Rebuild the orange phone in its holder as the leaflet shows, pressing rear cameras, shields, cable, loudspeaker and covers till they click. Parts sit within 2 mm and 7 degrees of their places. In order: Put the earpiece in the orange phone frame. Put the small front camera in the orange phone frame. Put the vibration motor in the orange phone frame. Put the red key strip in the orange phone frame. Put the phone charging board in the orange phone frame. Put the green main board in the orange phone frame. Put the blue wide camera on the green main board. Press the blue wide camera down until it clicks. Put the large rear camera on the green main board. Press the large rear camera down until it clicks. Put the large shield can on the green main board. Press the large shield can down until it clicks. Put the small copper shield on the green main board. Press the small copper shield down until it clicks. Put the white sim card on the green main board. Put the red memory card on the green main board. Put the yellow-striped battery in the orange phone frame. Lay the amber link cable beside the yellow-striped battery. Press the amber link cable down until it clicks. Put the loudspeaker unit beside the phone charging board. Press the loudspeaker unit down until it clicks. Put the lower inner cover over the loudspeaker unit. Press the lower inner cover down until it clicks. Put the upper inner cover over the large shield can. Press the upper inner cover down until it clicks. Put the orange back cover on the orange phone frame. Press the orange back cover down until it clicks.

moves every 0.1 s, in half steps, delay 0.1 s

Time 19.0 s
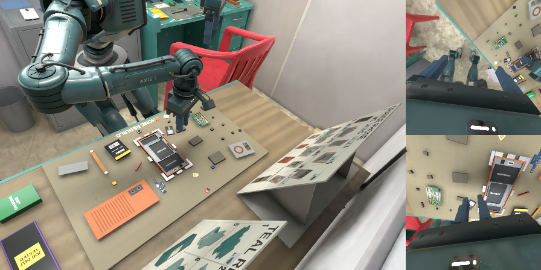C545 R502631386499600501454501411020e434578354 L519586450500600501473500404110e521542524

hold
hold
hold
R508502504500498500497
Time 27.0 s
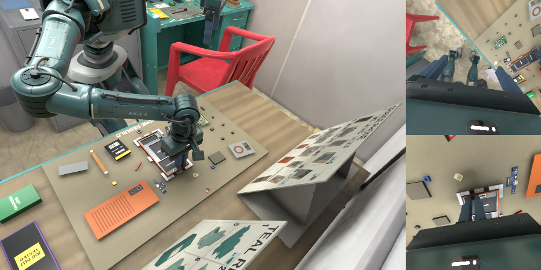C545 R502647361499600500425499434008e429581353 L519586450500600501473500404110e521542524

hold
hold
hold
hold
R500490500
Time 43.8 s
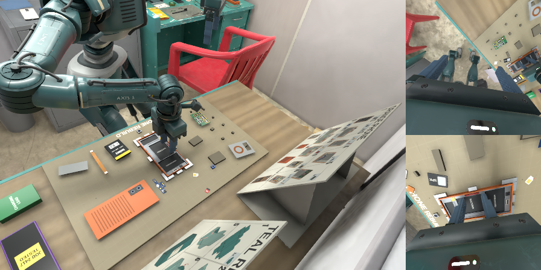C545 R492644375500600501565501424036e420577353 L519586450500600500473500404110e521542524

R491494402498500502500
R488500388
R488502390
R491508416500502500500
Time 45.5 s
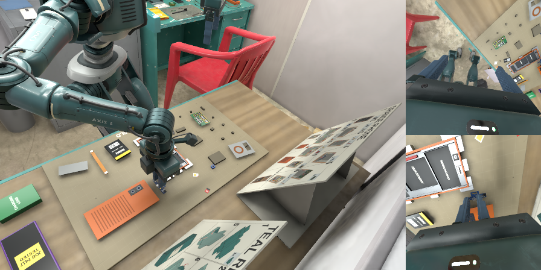C545 R489645344499600500565501424017e416576353 L519586450500600501473500404110e521542524

R502516500500502500500
R500514500
R500510500
hold
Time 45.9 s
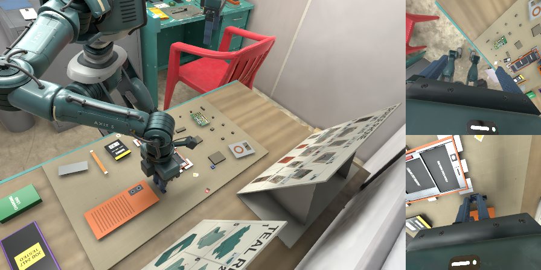C545 R489648345499600500564501423017e416577353 L519586450500600501473500404110e521542524

hold
hold
R500502500500500500483
hold
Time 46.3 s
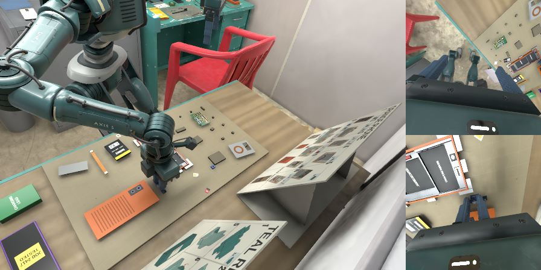C545 R489649344499600500564501423016e416577353 L519586450500600501473500404110e521542524

hold
hold
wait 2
R500488500
R500476500500502500500
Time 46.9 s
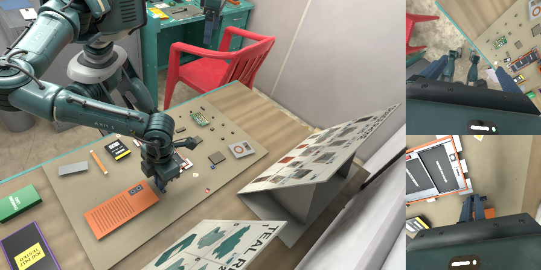C545 R489648345499600500564501423006e416577353 L519586450500600501473500404110e521542524

R498470504500506500500
R496476514500514500500
R491484532500532500500
R486492548500554500500
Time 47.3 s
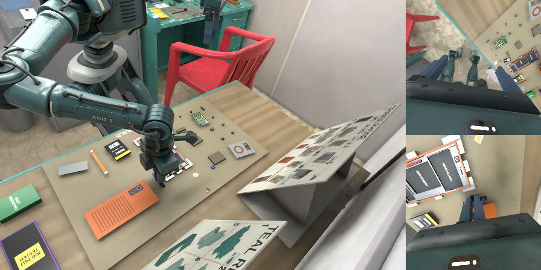C545 R488643346499600500558501418006e415576353 L519586450500600501473500404110e521542524

R480498565500572500500
R477500577500584500500
R475500581502590502500
R475500583502592502500
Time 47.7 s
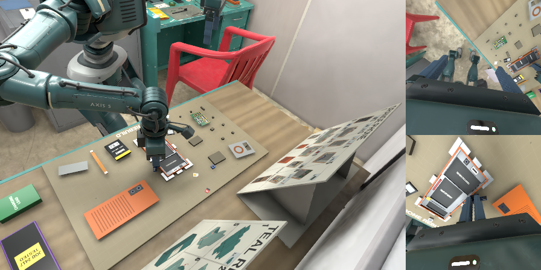C545 R483642363499600500499500400006e410574353 L519586450500600501473500404110e521542524

R475500581502592500500
R477500579500588500500
R480500571502580500500
R484504559502566500500
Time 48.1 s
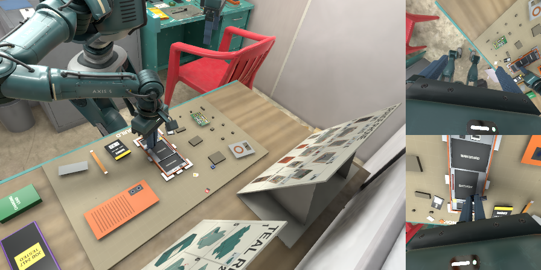C545 R478642380499600500440500420006e409574353 L519586450500600501473500404110e521542524

R489508540502544500500
R493512522500524500500
R498510508500510500500
R500508502
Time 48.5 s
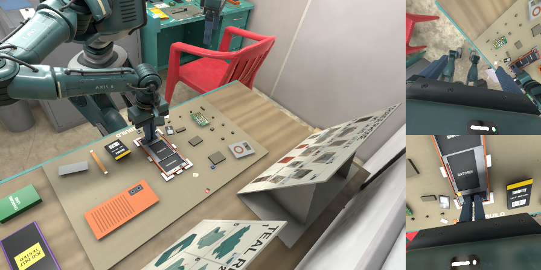C545 R477644385500600501424500435006e410575353 L519586450500600501473500404110e521542524

hold
R500502500
hold
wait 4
R500504498
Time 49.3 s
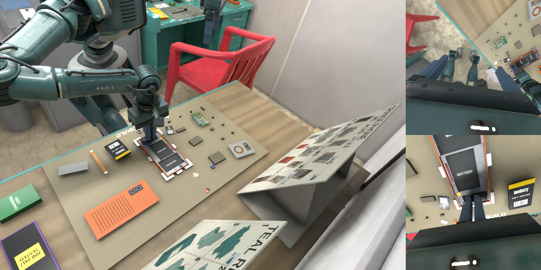C545 R477645385500600501424500435006e410575353 L519586450500600501473500404110e521542524

R498510498
R498512498500502500500
R500512500
R500510500
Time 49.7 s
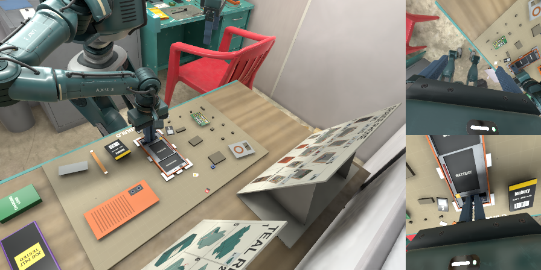C545 R476647385500600501423500436006e410575353 L519586450500600501473500404110e521542524

hold
R500508500
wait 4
R498506502
R498504502
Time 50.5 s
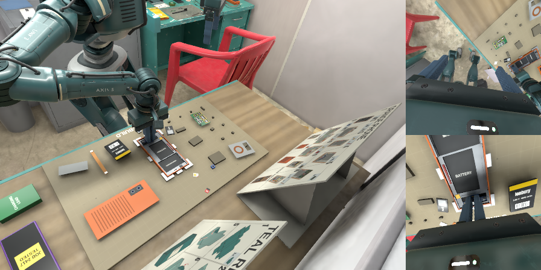C545 R477647385500600500423500436006e410575353 L519586450500600500473500404110e521542524

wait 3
R498504500
hold
R500504498
R502504500
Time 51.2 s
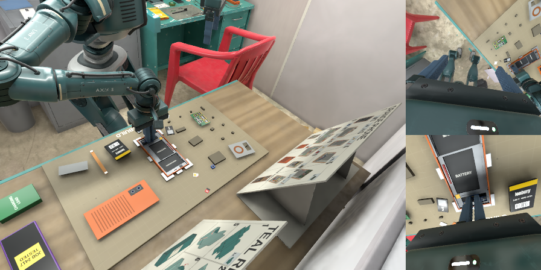C545 R477647385500600500423500436006e410575353 L519586450500600500473500404110e521542524

hold
R502504502
R500504502
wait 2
R498506500
R498508500
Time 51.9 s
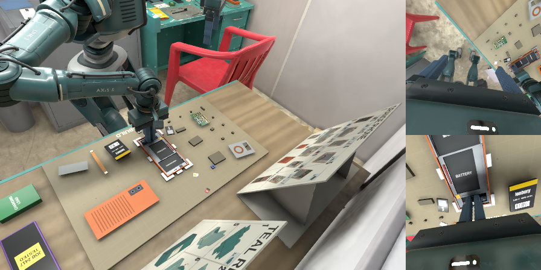C545 R477647385500600500423500436006e411575353 L519586450500600500473500404110e521542524

hold
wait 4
R498502500
R498496500
hold
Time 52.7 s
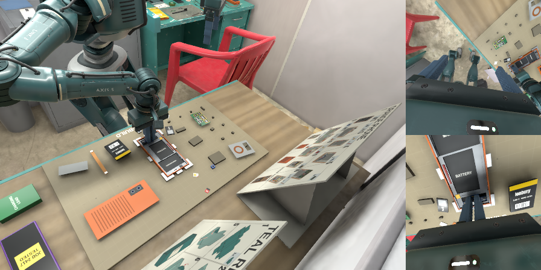C545 R476647385500600501423500436006e410575353 L519586450500600501473500404110e521542524

hold
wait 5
R500502500
R500504500
R500506500
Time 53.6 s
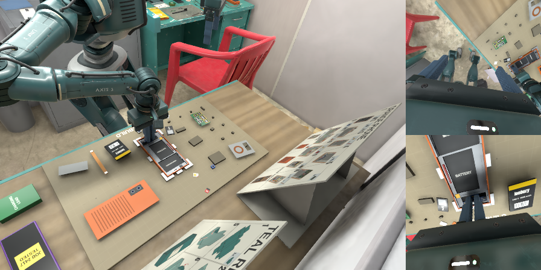C545 R476646385500600501423500436006e410575353 L519586450500600501473500404110e521542524

R500506500
R500506500
R500508500
hold
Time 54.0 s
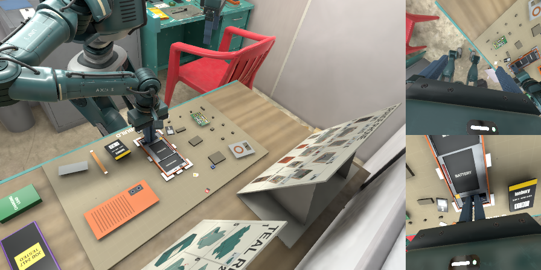C545 R476647385500600500423500436006e410575353 L519585450500600500473500404110e521542524

hold
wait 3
R498506502
R498504502
hold
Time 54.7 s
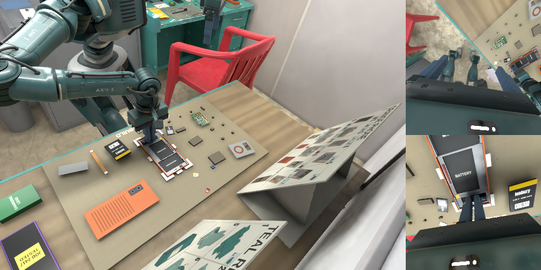C545 R476647385500600500423500436006e410575353 L519586450500600500473500404110e521542524

hold
hold
R498502500
R500502498
hold
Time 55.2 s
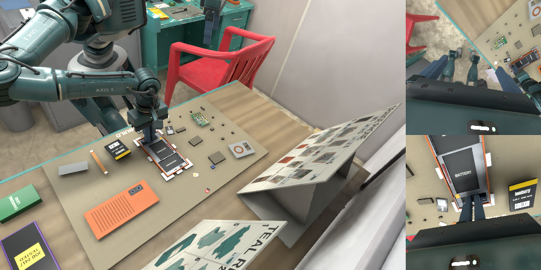C545 R476647385500600501424500436006e410575353 L519586450500600501473500404110e521542524

R502500500
hold
R502500502
hold
hold
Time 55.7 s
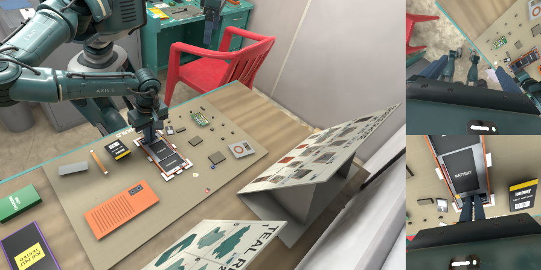C545 R476647385500600501423500436006e410575353 L519585450500600501473500404110e521542524

R500500500
R498502500
R498504500
R500504500
hold
